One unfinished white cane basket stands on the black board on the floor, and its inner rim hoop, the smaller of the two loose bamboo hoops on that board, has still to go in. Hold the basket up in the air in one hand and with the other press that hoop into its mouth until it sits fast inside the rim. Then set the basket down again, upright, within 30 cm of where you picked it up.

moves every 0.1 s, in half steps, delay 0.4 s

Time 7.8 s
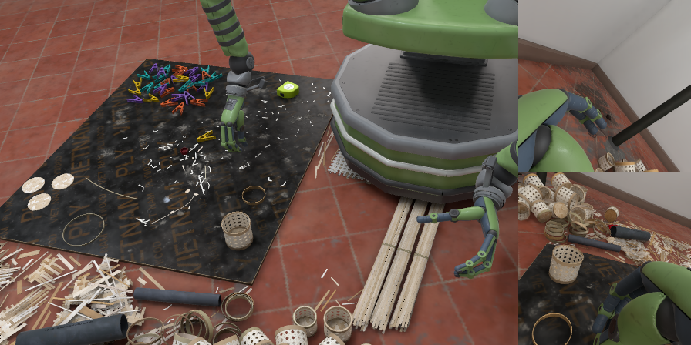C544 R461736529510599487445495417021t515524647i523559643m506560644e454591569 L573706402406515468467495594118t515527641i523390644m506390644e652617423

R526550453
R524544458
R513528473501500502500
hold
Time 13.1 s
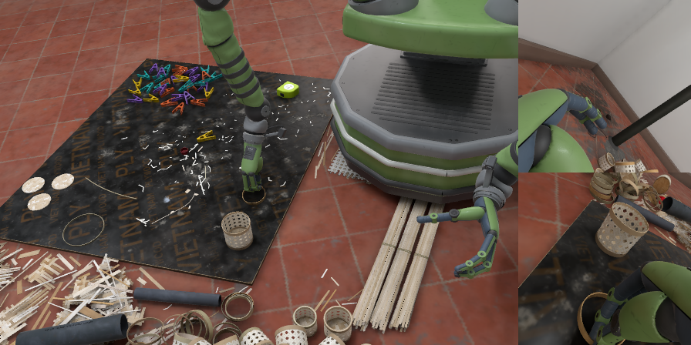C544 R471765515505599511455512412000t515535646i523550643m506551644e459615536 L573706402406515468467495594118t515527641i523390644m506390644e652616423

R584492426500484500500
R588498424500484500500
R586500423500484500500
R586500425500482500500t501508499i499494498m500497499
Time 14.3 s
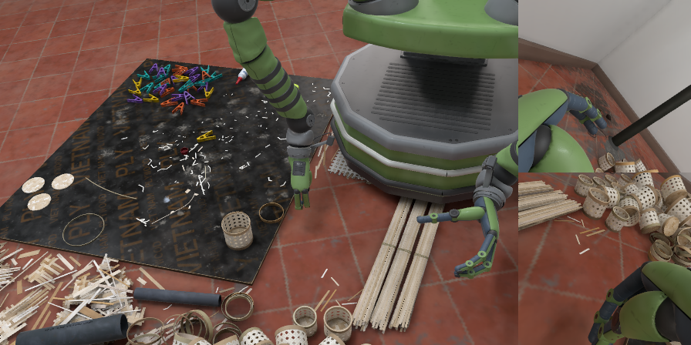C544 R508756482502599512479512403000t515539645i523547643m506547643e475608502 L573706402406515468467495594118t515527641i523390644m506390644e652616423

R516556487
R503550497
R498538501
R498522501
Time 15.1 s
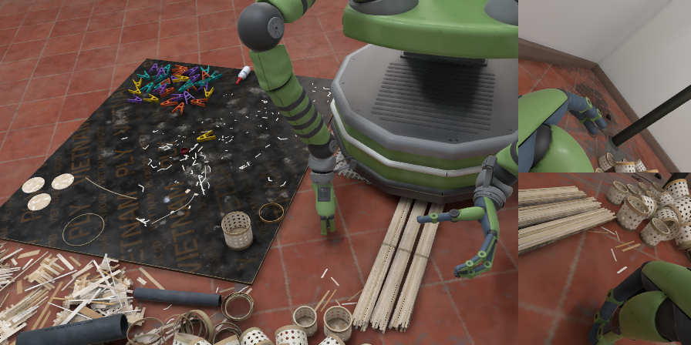C544 R521769471501599513488513402000t515538645i523547644m506547643e488621492 L573706402406515468467495594118t515527641i523390644m506390644e652616423

R487478505497502497500t500498501i501503501m501504501 L487502511495506493500t500495502i500505500m500506500
R474454510494506496500t499473503i503525504m501524504 L474506526493514488500t500490502i500511500m500511500
R461430516493510492500t500449500i503545503m501548503 L458510540490522480500t500489501i500512500m500512500
R456418520492512490500t501445495i501548499m500548499 L452514547488526475500t500492503i500512500m500512500
R447412523489514489500t501466494i497533496m499528497 L445514552484530472500t500489500i500512500m500512500
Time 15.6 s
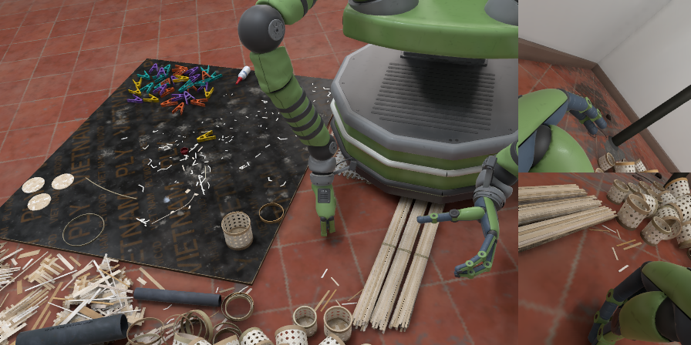C544 R521769471501599512488512402000t515537646i523548644m506547643e488622492 L573706402406515468467495594118t515527641i523390644m506390644e652616423

R443410525489516487500t500483495m499514497 L442516553484530472500t500486501i500512500m500512500
R437416525485518484500 L442516553484532472500i500512500m500512500
R434424524484520483500 L440516554484532472500t500496500i500512500m500512500e428476518
R432440525482522481500 L440516554484532470500i500512500m500512500e425474521
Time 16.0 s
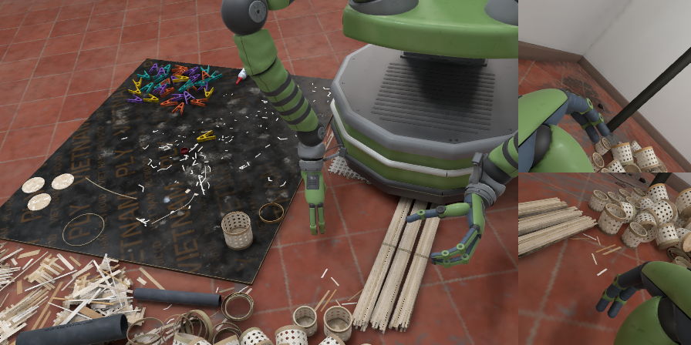C544 R515757473507599508483509402097t515485645i526597646m507598646e480614498 L566709410405525479480505598095t515516645i523406644m506406644e646615423

R432454523481524480500 L439514557484530470500t500496498i500512500m500512500e422470525
R431470521480526478500 L440516556484530470500t500495500i500512500m500512500
R433480520480526478500 L440514556484530472500t500490501i500512500m500512500
R435486520480526478500 L438514555486530471500t500488502i500505500m500505500
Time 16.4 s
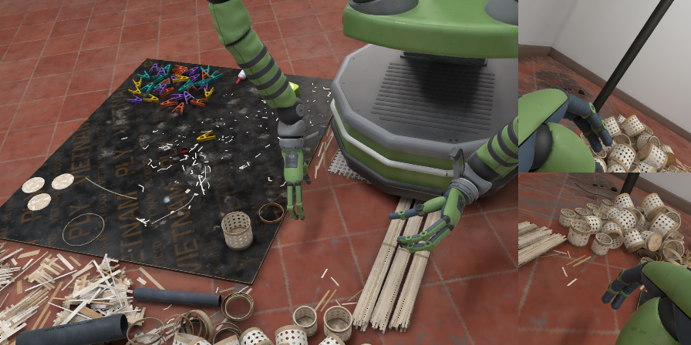C544 R504743477516599498472502404116t515476642i523606644m506606644e467602514 L555713420409541495501516599068t515505645i523422644m506422644e634611425

R436488519481526480500 L438516555486530471500t500488501i500505500m500505500
R435490520479528480500 L437516557484532472500t500488501
R436490519479528480500e488534617 L439516557484532472500t500488500
R436492519478526478500 L437516557484532472500t500496500i500503499m500502499
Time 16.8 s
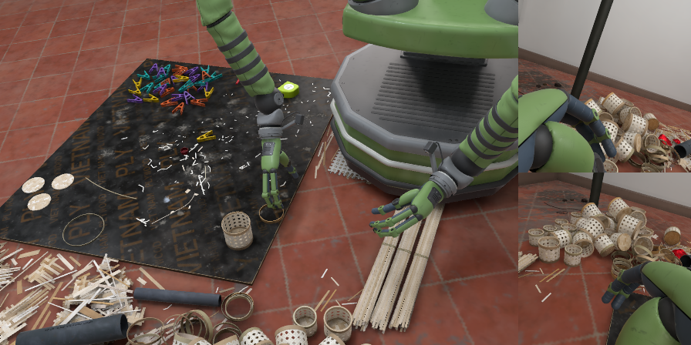C544 R493738480527595483457496410116t515475642i523606644m506606644e458600535 L545717431418556506523524594043t515496646i523437644m506437644e621606430

R438490518478526478500 L437516557484530470500t500486501i499510497m500505498e423468556
R439492520481526480500 L437516559484530470500t499499500i500500499m501500500e422470563
R439490520481526480500 L437516559484530472500t500499500i500496501m500498501e422470570
R438492518481526480500 L437518559484530472500t500503499e427474572
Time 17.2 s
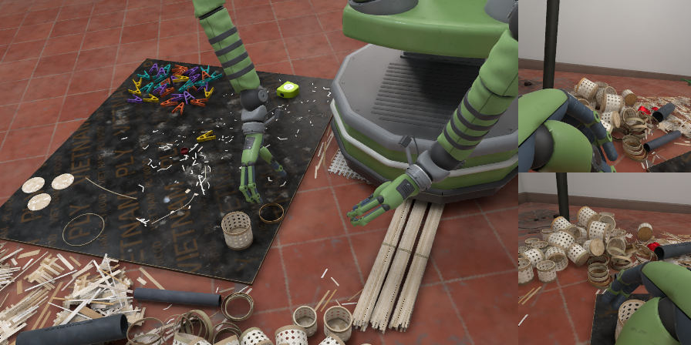C544 R482735482535588466442492419116t515475642i523606644m506606644e454605556 L534721441431571515545526585025t515481647i523441644m506441644e608601437

R438490518479526480500 L435516558484530472500
R439492520479526480500 L436516560484530472500
R441492519479526480500 L436516560484530472500
R443492518481526480500 L436516560484532472500
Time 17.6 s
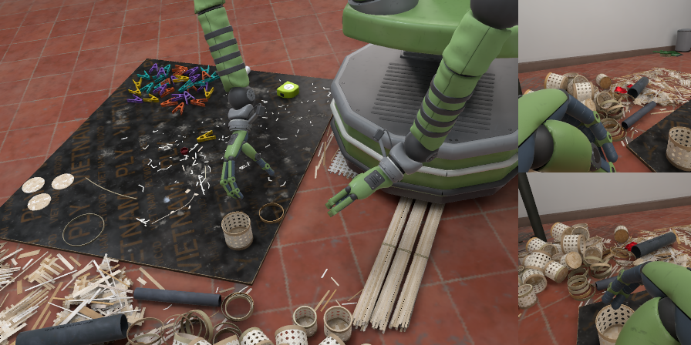C544 R471734485539578451429492430116t515475642i523606644m506606644e454611573 L524725452448584519565523573020t515477647i523442643m506441644e595596447

R446492515481526480500 L436518560484532470500
R450492516483524483500 L436518560484530470500
R456492513485520484500 L435518563484530472500
R463494510487518488500 L436518562484530472500
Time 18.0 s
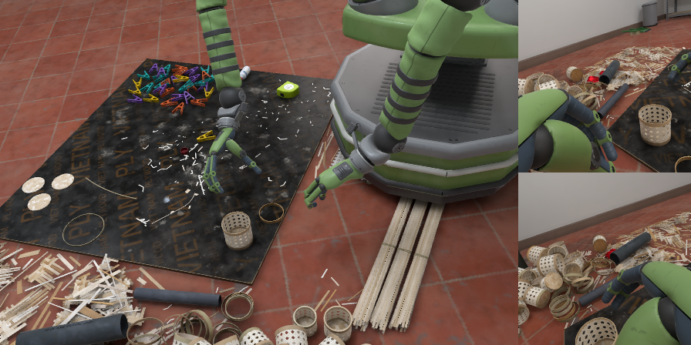C544 R460732487539566436418494443116t515475642i523606644m506606644e456616584 L513729462468593518581517557021t515477647i523441644m506441644e583593461

R471494507489514489500 L436518562484530472500
R481496506 L441518558486528475500
R491496504497504497500 L447516551487526477500
L458512540488520481500
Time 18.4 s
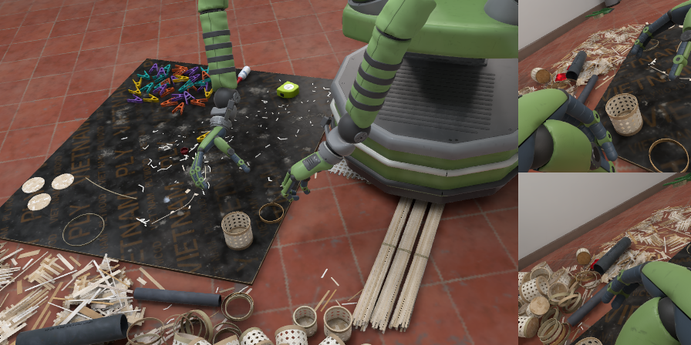C544 R451730489536554424410498456116t515475642i523606644m506606644e458620589 L503733473489598514592505539021t515477647i523441644m506441644e573594476

L466508533492516486500
L480504521494510491500
L491502510
hold
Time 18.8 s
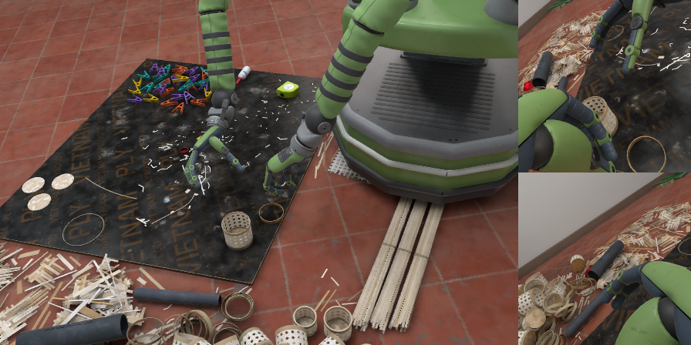C544 R447730490534550421408500460116t515475642i523606644m506606644e459622590 L493737482506600506597492523021t515477647i523441644m506441644e567600490

hold
hold
hold
hold
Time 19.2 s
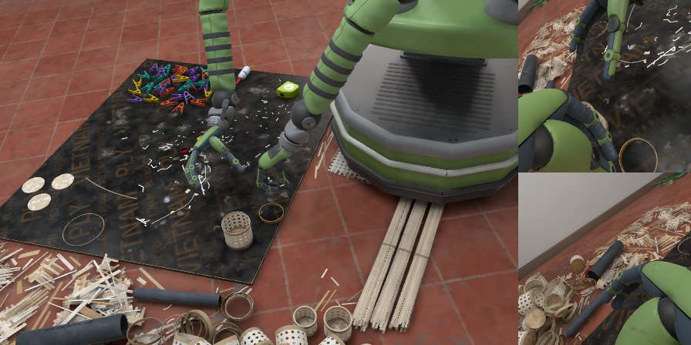C544 R447730490534550420408500461116t515475642i523606644m506606644e459622590 L490738486512599502598488517021t515477647i523441644m506441644e566604496

L500496500
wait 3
R500498500 L500498500
R500508500e502514506 L500508500e501512497
R500524500e502532506 L500524500e501530497
R500544500e501548504 L500544500e501548497
R500552500e502556499 L500552500e500556500
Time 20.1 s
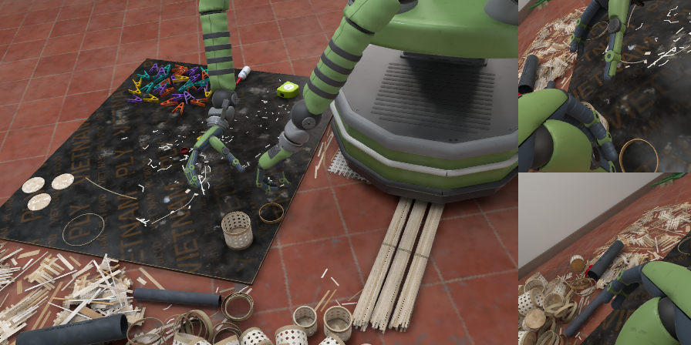C544 R447730490534550420408500460116t515475642i523606644m506606644e459622590 L490738486512599502598488517021t515477647i523441644m506441644e566604496

R502552499e501556497 L500554500e500558500
R500544500e500548500 L500544500e500548500
R500528500e498532501 L502528499e502532499
R500510500 Le501510502
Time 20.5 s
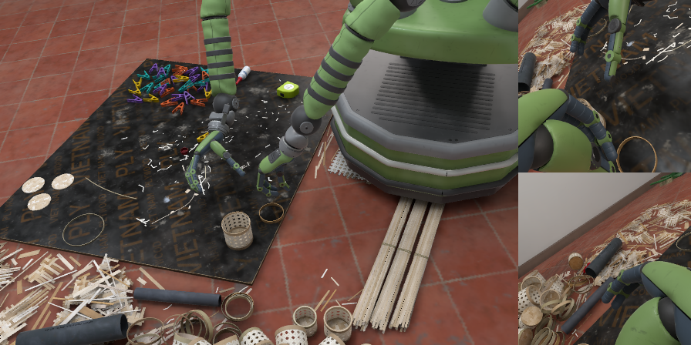C544 R447735490534550420408500461116t515475642i523606644m506606644e459627591 L490743486512599502598488517021t515477647i523441644m506441644e566608496

hold
hold
hold
hold
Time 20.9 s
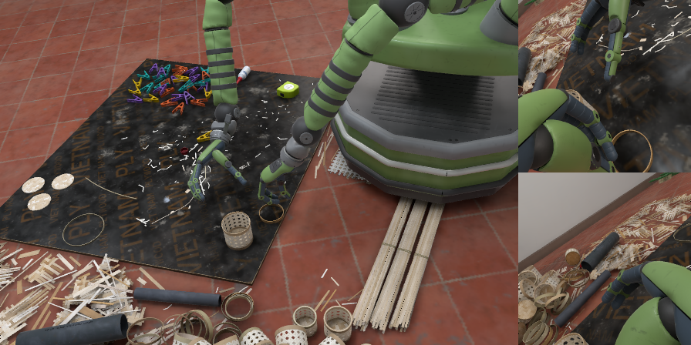C544 R447743490534550420408500460116t515475642i523606644m506606644e459635591 L490751486512599502598488518021t515477647i523441644m506441644e566617496

L498522512
L496548521
L495566526
L497566519
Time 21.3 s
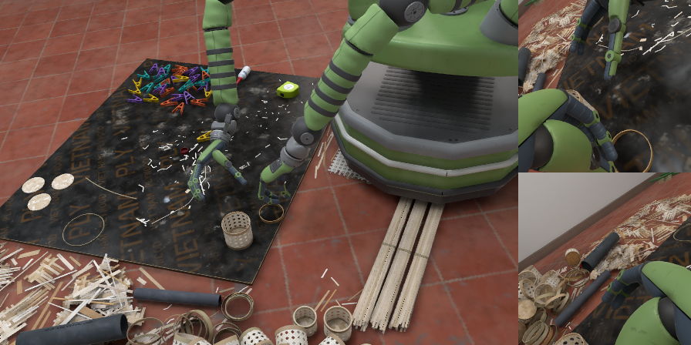C544 R447743490534550420408500460116t515475642i523606644m506606644e459635591 L490751485512599502598488517021t515477647i523441644m506441644e566617496

L498556512
L500544504
L501524502501500502500
L500510500
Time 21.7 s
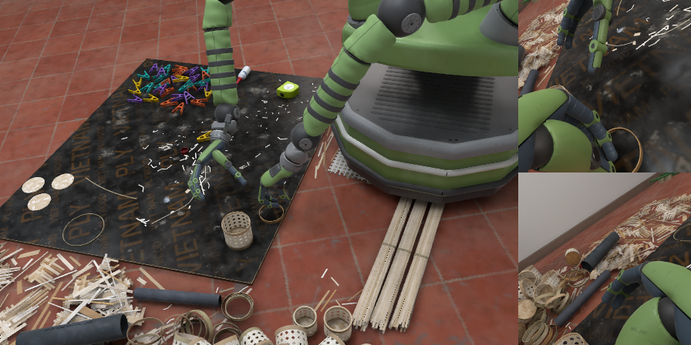C544 R447743490534550420408500460116t515475642i523606644m506606644e459635591 L489759489512599502598488517021t515477647i523441644m506441644e566624498

hold
hold
hold
hold
